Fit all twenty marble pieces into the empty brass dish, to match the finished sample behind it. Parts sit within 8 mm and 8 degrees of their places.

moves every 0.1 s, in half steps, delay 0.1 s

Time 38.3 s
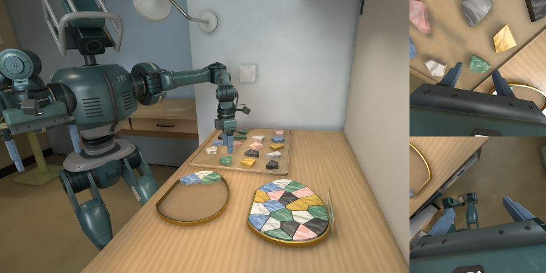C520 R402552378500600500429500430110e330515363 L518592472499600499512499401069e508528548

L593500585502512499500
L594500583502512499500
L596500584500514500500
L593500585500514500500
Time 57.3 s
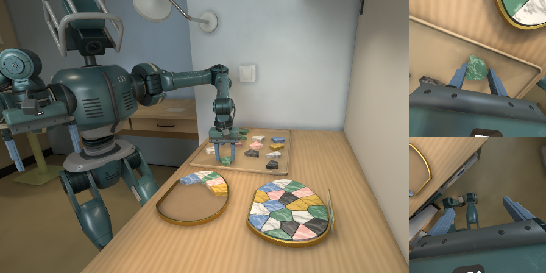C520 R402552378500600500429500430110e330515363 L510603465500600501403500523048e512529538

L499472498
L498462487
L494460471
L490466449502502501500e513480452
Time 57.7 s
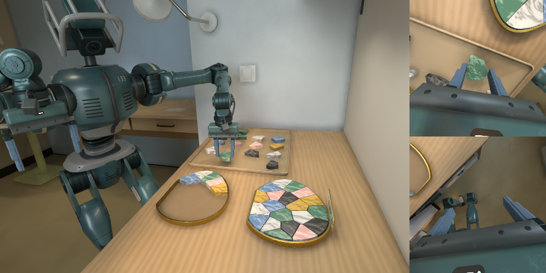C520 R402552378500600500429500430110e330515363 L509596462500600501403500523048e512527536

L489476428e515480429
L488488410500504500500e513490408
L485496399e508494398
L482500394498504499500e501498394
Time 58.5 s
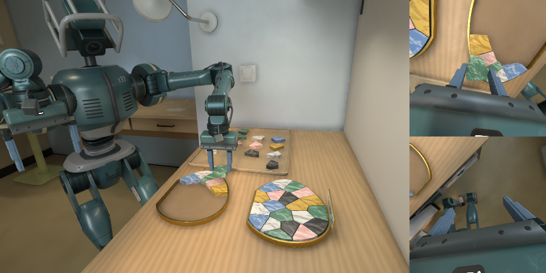C520 R402552378500600500429500430110e330516363 L502593420500600502404499528048e512525492

L486510410e468510413
L489516428
L491518447499502498500
L497518470
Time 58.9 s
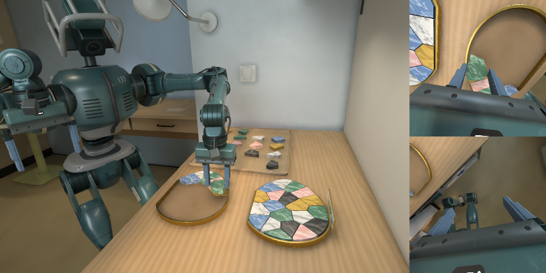C520 R402552378500600500429500430110e330516363 L499596403500600501405500530048e505528477

L500514485
L500506494
hold
L500500500
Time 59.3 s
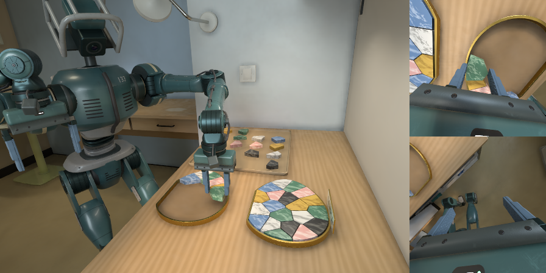C520 R402552378500600500429500430110e330516363 L499598401501600501405500530048e504529474

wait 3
L499504502499500502500
L499508502
L500510500
L500510500
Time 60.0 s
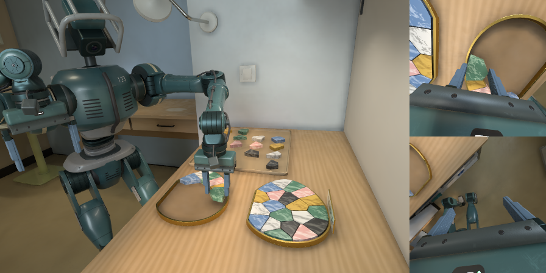C520 R402552378500600500429500430110e330516363 L499599401500600501405500530048e504530475

L504516501
L507518504500498500500
L505512504
L502506501500500500510
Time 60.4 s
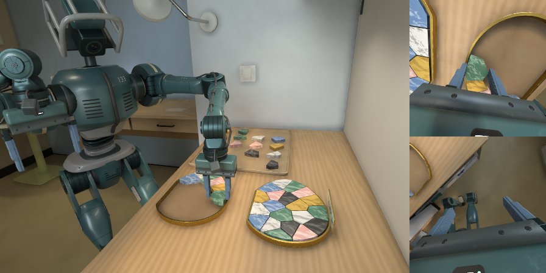C520 R402552378500600500429500430110e330516363 L499603402500600501404500529048e504532475

L500502500500500500506
L500500500
hold
hold
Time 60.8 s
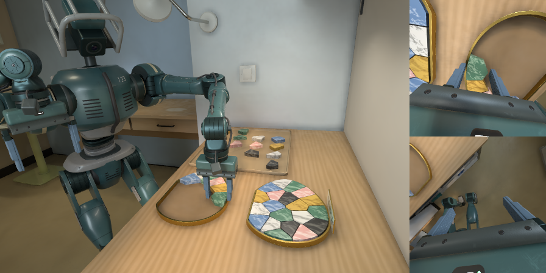C520 R402552378500600500429500430110e330516363 L500603402500600501404499529054e504532475

hold
L500486500
L501470502499500498500
L507462512499494498497
L516462530500488500500
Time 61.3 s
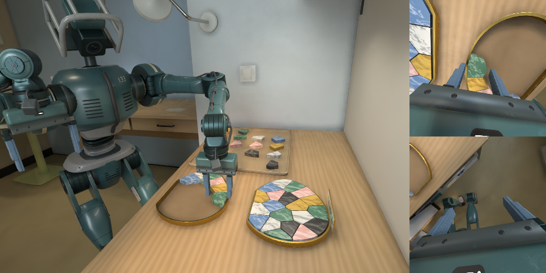C520 R402552378500600500429500430110e330516363 L500599402501600500404501529054e505529477

L529468550499480502500e525476549
L537480570500470500500e529478569
L546490589500462500500e531486589
L553498600502458501500e528494600
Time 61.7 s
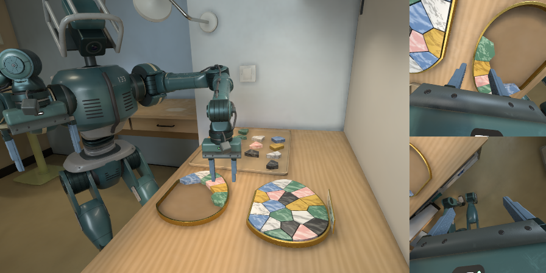C520 R402552378500600500429500430110e330516363 L507593415501600500401501510051e512525492

L556502605502456501500e521496603
L556502605500456500500e513496600
L556500605500458500500
L556500605502458501500
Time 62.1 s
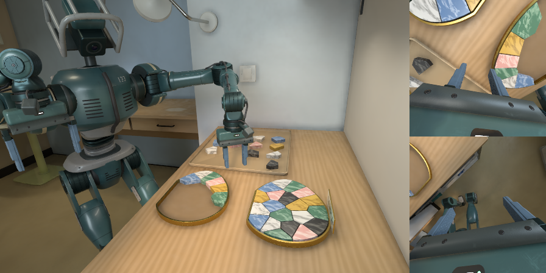C520 R402552378500600500429500430110e330516363 L520593438501600499403501477051e515524515

L556500605502456501500
L556502603500456500500
L552508597500458500500e484506579
L548516590502462501500e483506564
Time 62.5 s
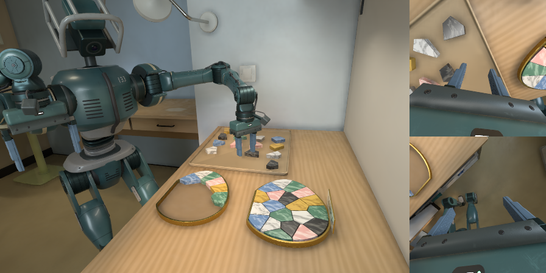C520 R402552378500600500429500430110e330515363 L532593461501600500416500446051e513526535

L539522572502470501500e486508546
L529522550500480500500e488510534
L518516531500488500500
L507514517500492500500
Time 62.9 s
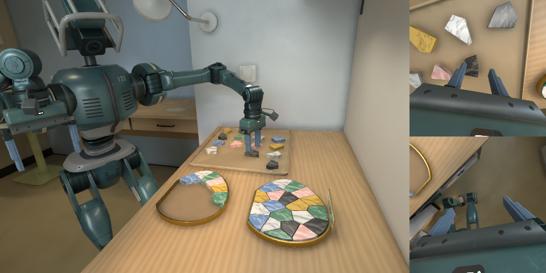C520 R402552378500600500429500430110e330516363 L540598475500600500429500430051e510528543

hold
hold
hold
hold
hold
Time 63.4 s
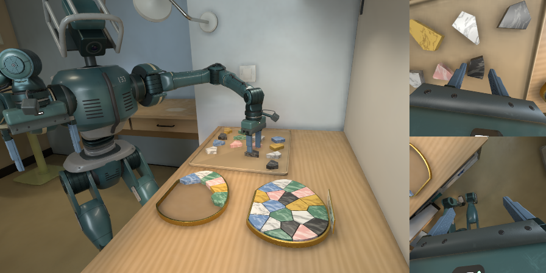C520 R402552378500600500429500430110e330516363 L541599477500600500430500428051e510528544

hold
L501500498
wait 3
L499514502
L501526502502500501500
L501522502
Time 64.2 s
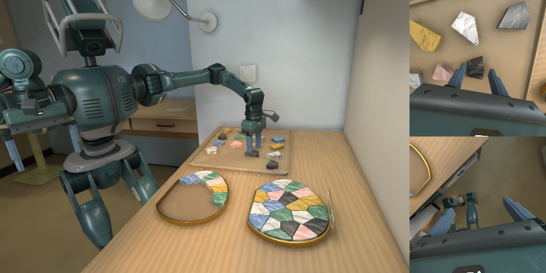C520 R402552378500600500429500430110e330516363 L541601477500600500430500428051e510529543

L500512500500500500496
hold
hold
L502500501500500500496
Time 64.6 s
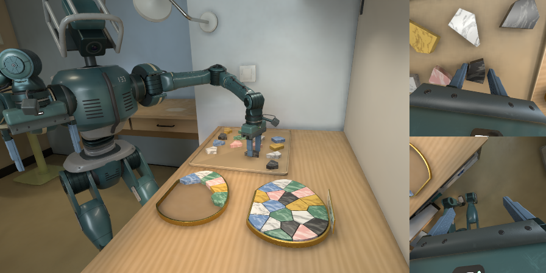C520 R402552378500600500429500430110e330516363 L541603477500600501430500428047e510529543

hold
L500500500500500500496
hold
L500500500500500500496
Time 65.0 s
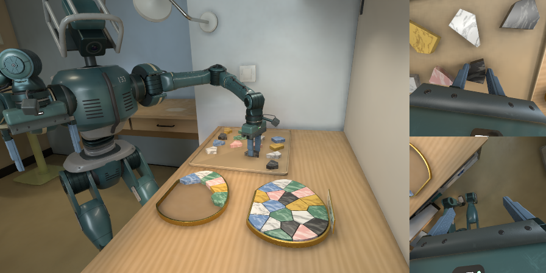C520 R402552378500600500429500430110e330516363 L541603477500600501430500428040e510529543

hold
hold
L500498500
L500486500
L499472498
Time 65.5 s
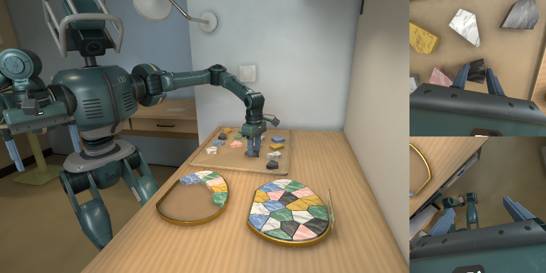C520 R402552378500600500429500430110e330516363 L541602477500600501430500428039e510529543

L491462487500494500500
L483458472500488500500
L474466448500480500500
L465478429500470500500e516482448
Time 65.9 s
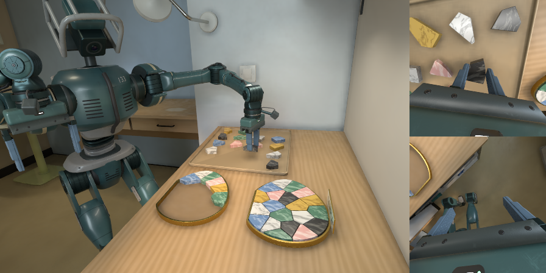C520 R402552378500600500429500430110e330516363 L537594470500600500437500422039e511527540

L454488411500462500500
L449496401500458500500
L445500398500456500500
L446500396500454500500
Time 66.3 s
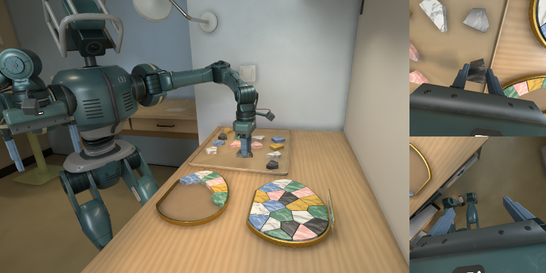C520 R402552378500600500429500430110e330516363 L526593449500600501464501407039e515525522

L444500395500454500500e501492400
L444498395498454499500e494492402
L446498396498454499500e487496400
L446500396498454499500e479498397
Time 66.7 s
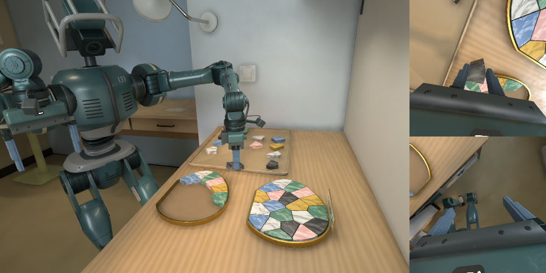C520 R402552378500600500429500430110e330516363 L514593426500600501499501400039e513523500

L446500396498454499500
L446500396498456499500
L451504401500458500500
L454510411500462500500
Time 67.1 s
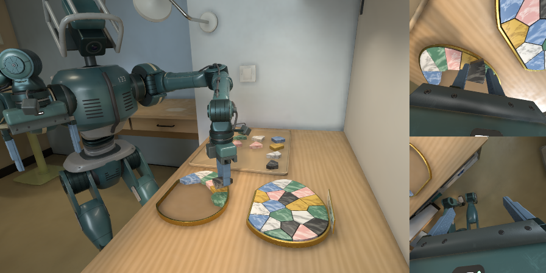C520 R402552378500600500429500430110e330516363 L502593403500600501533501406039e505525477

L465516431498470499500
L473518450498478499500e465510450
L487516469498486499500
L495512484498492499500
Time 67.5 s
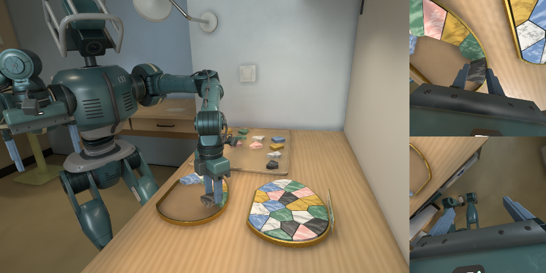C520 R402552378500600500429500430110e330516363 L495597391500600501549501413039e497528465

L497506495
hold
hold
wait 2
L502500501
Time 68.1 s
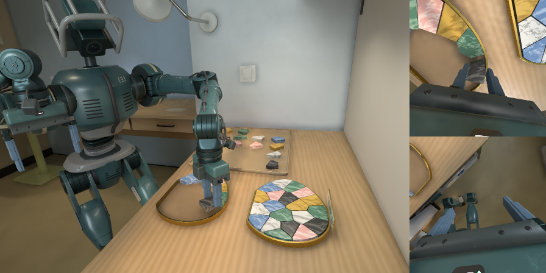C520 R402552378500600500429500430110e330516363 L495598391499600500550500414039e497529465

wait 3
L500504500501500498500
L499508502
L499512502
L500514500
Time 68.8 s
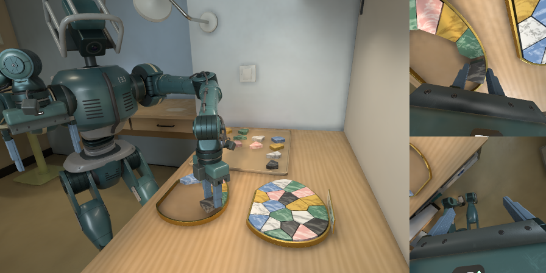C520 R402552378500600500429500430110e330516363 L495599391500600500550500414039e496529465

L502516499
L505518497
L503512497498498499500
L501506498498498499510
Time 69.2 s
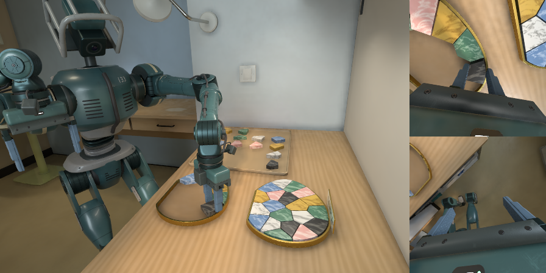C520 R402552378500600500429500430110e330516363 L496603391500600500551500414039e496532464

L500502500500500500506
hold
L500500500
hold
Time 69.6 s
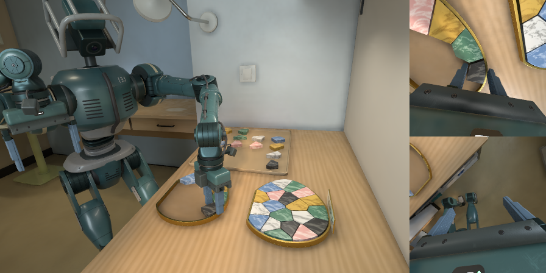C520 R402552378500600500429500430110e330516363 L496603390500600500551500414045e496532464

hold
L500486500
L501470502499500502515
L508460515499502502500
L515460534500504500500
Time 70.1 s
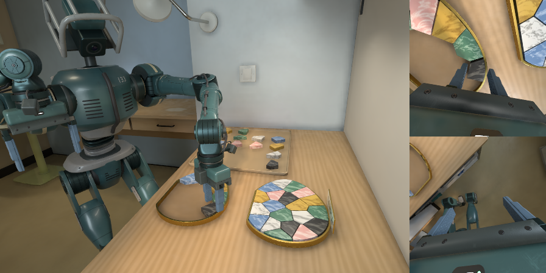C520 R402552378500600500429500430110e330516363 L496599391500600500551500414056e498529466

L524468558500508500500e539472556
L535478578500512500500e546474575
L546490597500514500500e549482592
L552498612500516500500e547492606
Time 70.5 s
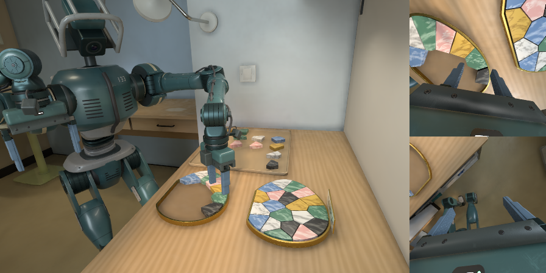C520 R402552378500600500429500430110e330516363 L502593405500600499544499410060e508524483

L552500618502518501500e538494614
L554500619502518501500e528496615
L554502619501516502500e518496614
L554502619502516501500
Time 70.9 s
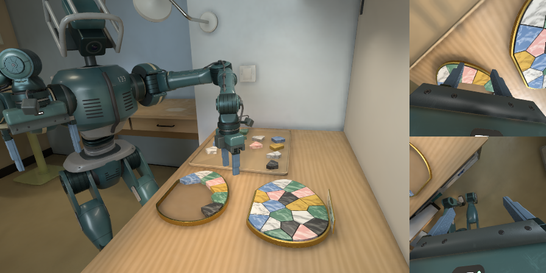C520 R402552378500600500429500430110e330516363 L514592431500600499532499405060e515522509

L554500617500518500500
L554500617500518500500
L552500618502516501500
L552500618502516501500
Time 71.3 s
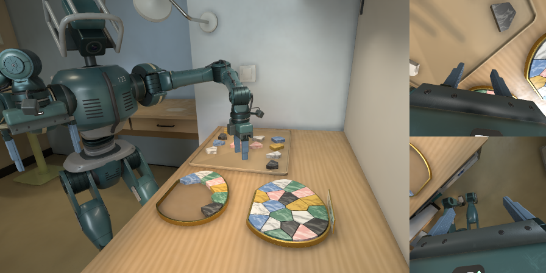C520 R402552378500600500429500430110e330516363 L527592457500600499520499402060e513525534

L552500616502516501500
L552502616502516501500
L550510609500516500500
L545518599501514498500
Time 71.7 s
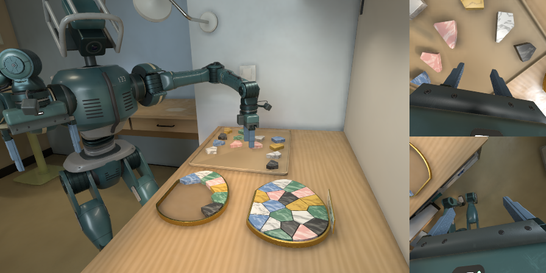C520 R402552378500600500429500430110e330516363 L539593483499600499507499400060e506528553

L537520578502512499500
L526520558502508501500
L517518534500504500500
L509514517
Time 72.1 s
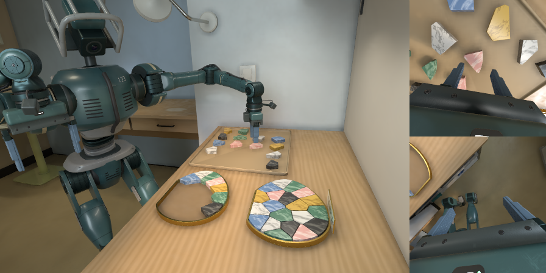C520 R402552378500600500429500430110e330516363 L546597499499600500499500400060e502530559

L502508507
L499502502
L500500500500502500500
hold
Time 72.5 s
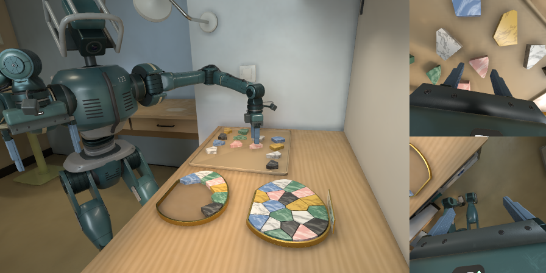C520 R402552378500600500429500430110e330516363 L547599500500600500499500400060e502530559

hold
hold
hold
L501512498500498500500
L501526496502498499500
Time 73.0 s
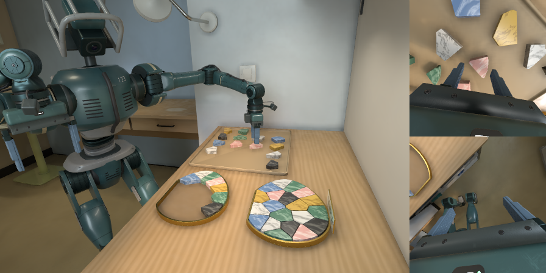C520 R402552378500600500429500430110e330516363 L547600500500600499499499400060e502530559

L501524498
L498512499500500500496
L500504500
L500502500500500500496
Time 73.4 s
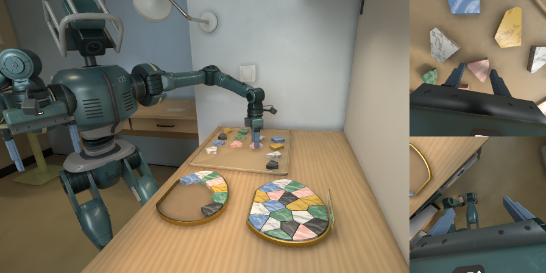C520 R402552378500600500429500430110e330516363 L547603500500600500499500400056e502531558

hold
L499500502500500500496
hold
L500500500500500500496
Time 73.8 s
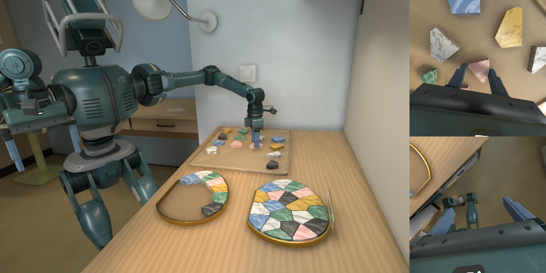C520 R402552378500600500429500430110e330516363 L547603500500600500499500400050e502531558

hold
L500498500
L500486500
L499470498500500500496
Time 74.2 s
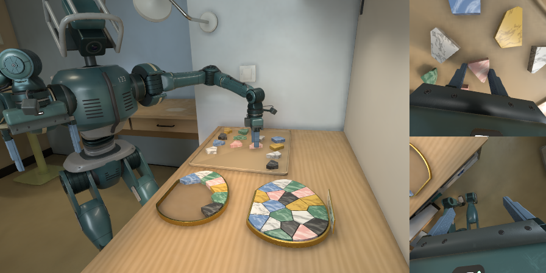C520 R402552378500600500429500430110e330516363 L547602500500600500499500400048e502531558

L492460485
Re502500501 L483460468e505486491
L472468448
L461476428
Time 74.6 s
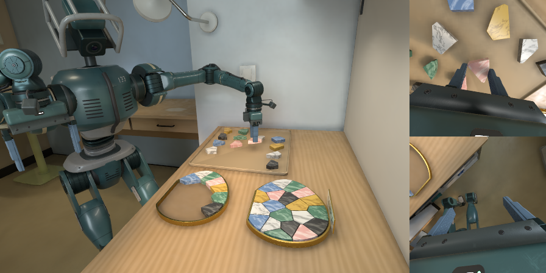C520 R402552378500600500429500430110e330516363 L543594493500600500499500400048e503528556

L450490410
L442496395
L440500390
L440500390e530480415
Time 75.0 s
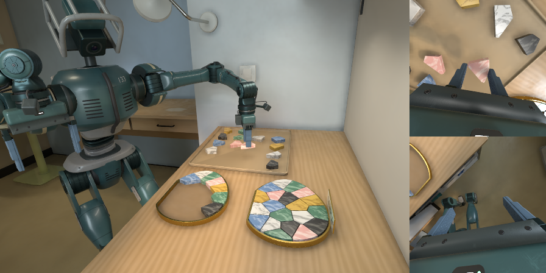C520 R402552378500600500429500430110e330516363 L530592471500600501499501400048e510526542

L439500392
L441498390498498499500
L441500390
L441500392
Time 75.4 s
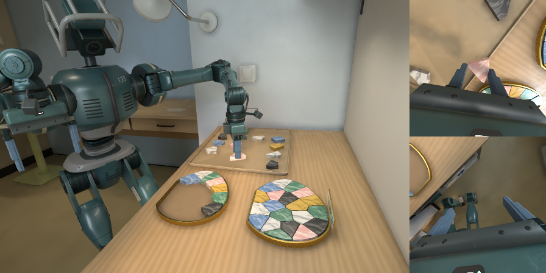C520 R402552378500600500429500430110e330516363 L517593447500600501500501400048e515523520

L439500392e498492391
L440500390e489494386
L441498390e480500387
L441498392e472504393
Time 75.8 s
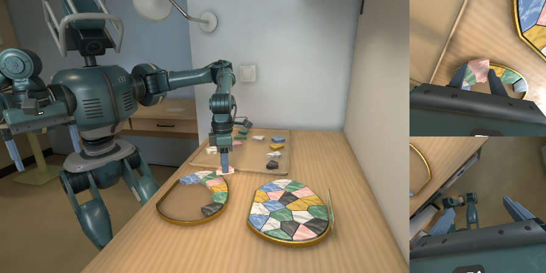C520 R402552378500600500429500430110e330516363 L503593422500600501500501400048e512523495

L441498392e462504392
L441500392e453510394
L444506397e446514402
L449512407e443516414
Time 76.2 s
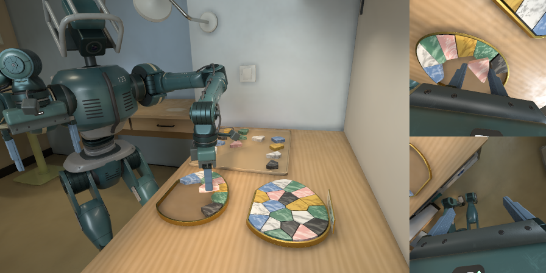C520 R402552378500600500429500430110e330516363 L490593399500600501500501400048e502525472

L461516428e449520432
L473516446e458518452
L485516468e473512471
L493512483
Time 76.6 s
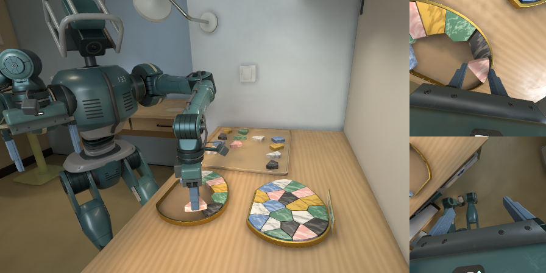C520 R402552378500600500429500430110e330515363 L482597386500600500500500400048e492528460

L498508493
hold
hold
hold
L502504501500498500500
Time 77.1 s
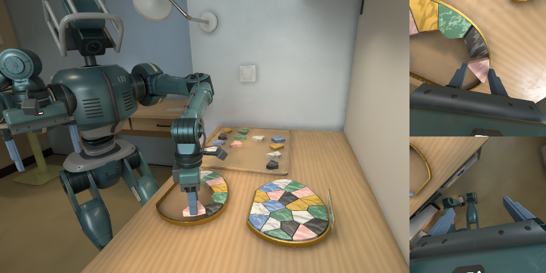C520 R402552378500600500429500430110e330515363 L482598385500600500500500400048e491529459

L503508503500496500500
L501512502
L502512501
L505516497
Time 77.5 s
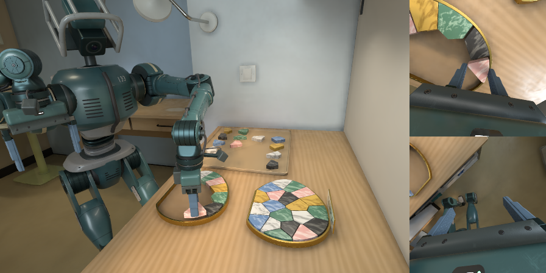C520 R402552378500600500429500430110e330515363 L482600386500600500502500400048e491530459

L506520495500498500500
L503514497
L502504499498498499510
L500500500498500499506
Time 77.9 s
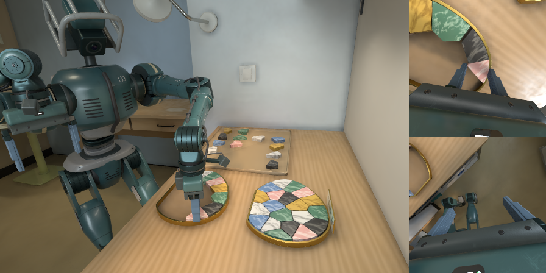C520 R402552378500600500429500430110e330515363 L483603385500600500503500400048e491532459

hold
hold
hold
hold
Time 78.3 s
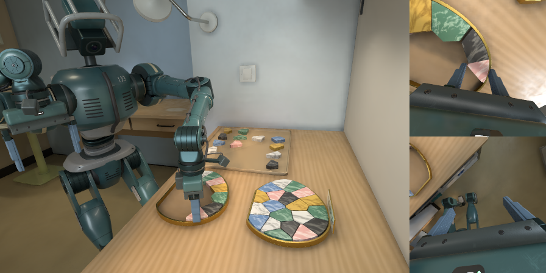C520 R402552378500600500429500430110e330515363 L483603385500600499503499400054e491532459

hold
hold
L500486500501500502500
L501470502501500502513
L502462515500502500500
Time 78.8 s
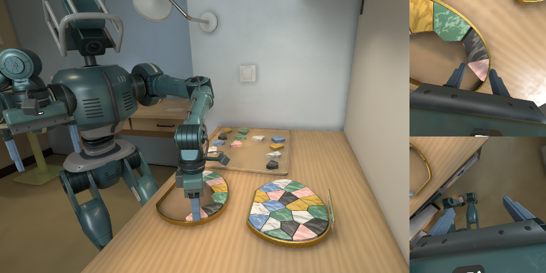C520 R402552378500600500429500430110e330515363 L483600385499600500503500400058e491531459

L503462532500508500500
L508468555500514500500e542468548
L510480576500518500500
L512492598502522501500
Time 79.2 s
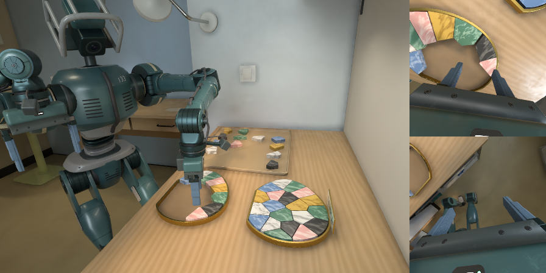C520 R402552378500600500429500430110e330516363 L485593397500600499493499400067e500525470

L512498610502524501500
L513500615502526501500
L514500617502528501500e540488608
L514500617502528501500e531488610
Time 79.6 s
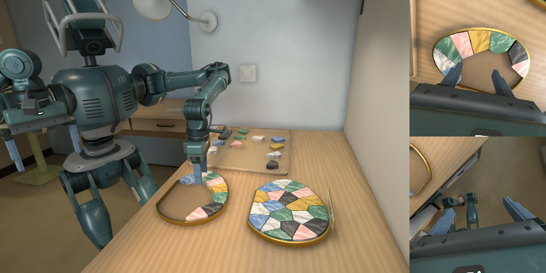C520 R402552378500600500429500430110e330516363 L488592422500600499474499404067e511522492

L514502617502526501500e523496611
L514502617502526501500e514502613
L512502619501528502500e504504618
L514500617502528501500
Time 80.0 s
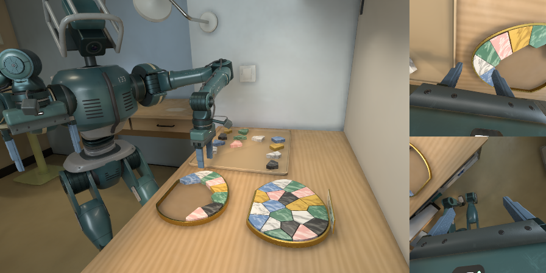C520 R402552378500600500429500430110e330516363 L492592448499600499454499411067e515522518

L514502617502526501500
L514502617502526501500
L513502617502528501500
L512510610500526500500
